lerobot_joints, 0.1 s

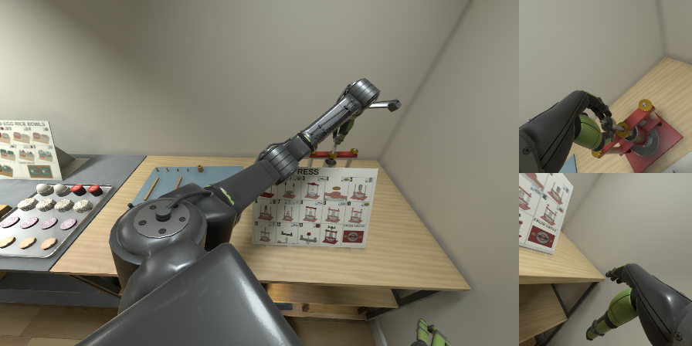R joints 26 47 -90 129 -47 -86 96, 368 -135 71, 58 0 -81, 81 -2 58, 96, tips 15 -12 123, 21 106 124, 4 106 125, -13 107 122, -28 104 102. L joints 71 19 -26 58 6 -96 43, 679 329 290, 0 1 -100, -75 -66 0, 22, tips 16 -29 124, 24 -67 125, 6 -66 125, -10 -40 64, -21 -39 59. Torso joints 452. Base. Head 51 43. Camera 76 64 647, 46 58 -68, 78 -63 0
{"right_j1.pos": 26.2, "right_j2.pos": 46.5, "right_j3.pos": -90.3, "right_j4.pos": 129.3, "right_j5.pos": -47.0, "right_j6.pos": -85.8, "right_j7.pos": 96.1, "right_grip.pos": 100, "right_thumb_x.pos": 14.9, "right_thumb_y.pos": -12.1, "right_thumb_z.pos": 123.0, "right_index_x.pos": 21.1, "right_index_y.pos": 105.7, "right_index_z.pos": 124.2, "right_middle_x.pos": 3.9, "right_middle_y.pos": 106.4, "right_middle_z.pos": 125.3, "right_ring_x.pos": -12.5, "right_ring_y.pos": 106.7, "right_ring_z.pos": 121.6, "right_little_x.pos": -28.1, "right_little_y.pos": 104.4, "right_little_z.pos": 102.2, "left_j1.pos": 71.0, "left_j2.pos": 18.6, "left_j3.pos": -25.5, "left_j4.pos": 57.8, "left_j5.pos": 6.4, "left_j6.pos": -96.2, "left_j7.pos": 43.2, "left_grip.pos": 23, "left_thumb_x.pos": 16.4, "left_thumb_y.pos": -29.2, "left_thumb_z.pos": 123.9, "left_index_x.pos": 23.7, "left_index_y.pos": -66.5, "left_index_z.pos": 125.2, "left_middle_x.pos": 6.0, "left_middle_y.pos": -66.5, "left_middle_z.pos": 125.2, "left_ring_x.pos": -9.9, "left_ring_y.pos": -40.4, "left_ring_z.pos": 64.5, "left_little_x.pos": -21.4, "left_little_y.pos": -39.1, "left_little_z.pos": 58.5, "t1.pos": 451.6, "forward.pos": 0.0, "left.pos": 0.0, "turn_left.pos": 0.0, "pan.pos": 51.3, "tilt.pos": 42.5}

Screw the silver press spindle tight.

{"right_j1.pos": 26.2, "right_j2.pos": 46.6, "right_j3.pos": -90.3, "right_j4.pos": 129.3, "right_j5.pos": -47.0, "right_j6.pos": -85.8, "right_j7.pos": 96.1, "right_grip.pos": 100, "right_thumb_x.pos": 14.9, "right_thumb_y.pos": -12.0, "right_thumb_z.pos": 123.1, "right_index_x.pos": 21.1, "right_index_y.pos": 105.6, "right_index_z.pos": 124.3, "right_middle_x.pos": 3.9, "right_middle_y.pos": 106.3, "right_middle_z.pos": 125.3, "right_ring_x.pos": -12.6, "right_ring_y.pos": 106.7, "right_ring_z.pos": 121.6, "right_little_x.pos": -28.2, "right_little_y.pos": 104.3, "right_little_z.pos": 102.2, "left_j1.pos": 68.3, "left_j2.pos": 23.5, "left_j3.pos": -21.3, "left_j4.pos": 61.7, "left_j5.pos": 22.1, "left_j6.pos": -88.7, "left_j7.pos": 17.3, "left_grip.pos": 7, "left_thumb_x.pos": 16.9, "left_thumb_y.pos": -43.7, "left_thumb_z.pos": 119.4, "left_index_x.pos": 22.8, "left_index_y.pos": -58.4, "left_index_z.pos": 123.2, "left_middle_x.pos": 5.6, "left_middle_y.pos": -58.1, "left_middle_z.pos": 122.1, "left_ring_x.pos": -9.8, "left_ring_y.pos": -40.3, "left_ring_z.pos": 61.5, "left_little_x.pos": -20.3, "left_little_y.pos": -39.6, "left_little_z.pos": 55.8, "t1.pos": 451.7, "forward.pos": 0.0, "left.pos": 0.1, "turn_left.pos": 0.0, "pan.pos": 51.1, "tilt.pos": 42.4}
